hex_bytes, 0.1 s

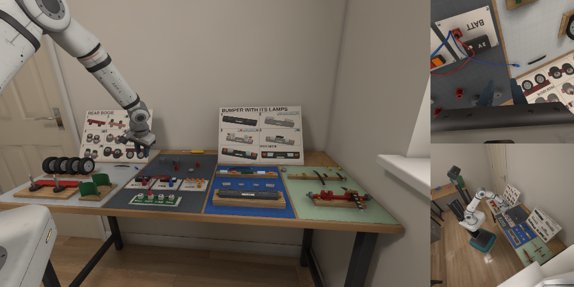R -340 310 822, -22 89 41, -90 -34 27, 32. Base. Camera 425, -1 32 95, 100 4 0

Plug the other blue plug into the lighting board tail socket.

7CC85D84C7C981C6A4B63800800800
